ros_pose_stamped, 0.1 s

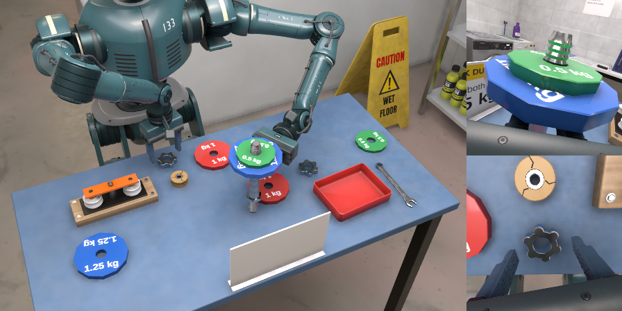R 214 -12 43, 1 1 -100, 20 -98 -1, 74. L 482 132 167, 50 -87 -1, -87 -50 1, 27. Base. Camera 1267 -283 1056, -66 30 -69, 42 91 0
right_pose: {position: {x: 0.2138, y: -0.0122, z: 0.0435}, orientation: {x: -0.995, y: -0.101, z: -0.006, w: 0.004}}
right_gripper: {position: 0.0735}
left_pose: {position: {x: 0.4824, y: 0.1319, z: 0.1667}, orientation: {x: 0.618, y: -0.353, z: 0.607, w: 0.353}}
left_gripper: {position: 0.0267}
base: {forward: 0.0000, left: 0.0000, turn_left: 0.000}

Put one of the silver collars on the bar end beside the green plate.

right_pose: {position: {x: 0.2133, y: -0.0114, z: 0.0405}, orientation: {x: -0.995, y: -0.102, z: -0.006, w: 0.004}}
left_pose: {position: {x: 0.4825, y: 0.1316, z: 0.1668}, orientation: {x: 0.619, y: -0.352, z: 0.606, w: 0.354}}
left_gripper: {position: 0.0080}
base: {forward: 0.0001, left: 0.0000, turn_left: 0.000}
